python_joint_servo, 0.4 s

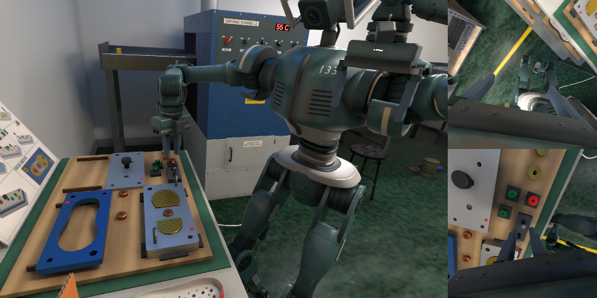R joints 65 72 -69 127 -97 92 -39, 349 -285 98, 0 1 -100, -100 -5 0, 28. L joints 122 56 -69 136 -42 106 -89, 214 192 334, 0 0 -100, 0 -100 0, 110. Torso joints 385. Base. Camera 772 347 444, -66 -63 -40, -71 70 6
right.servo_j([1.132, 1.252, -1.198, 2.223, -1.702, 1.607, -0.676])
right.gripper.move(0.028)
left.servo_j([2.123, 0.983, -1.201, 2.377, -0.725, 1.857, -1.555])
left.gripper.move(0.110)
torso.move(0.385)
base.move(0.000, 0.000, 0.000)

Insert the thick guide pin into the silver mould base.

right.servo_j([1.107, 1.261, -1.212, 2.221, -1.725, 1.581, -0.686])
